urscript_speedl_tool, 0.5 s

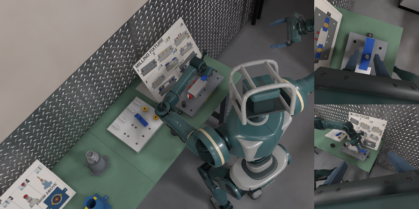R 407 1320 1080, -83 52 19, 10 -21 97, 110. L 96 1620 1098, 27 90 35, 80 -1 -60, 40. Base. Camera 1721, -10 87 48, 99 11 0

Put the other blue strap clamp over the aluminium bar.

speedl(in_tool([0.000, 0.000, 0.000, 0.00, 0.00, 0.00]), a=5) # right
rq_move(0) # right
speedl(in_tool([-0.155, -0.073, -0.099, 0.27, -0.02, -0.58]), a=5) # left
rq_move(163) # left
set_base([0.000, 0.000, 0.000])
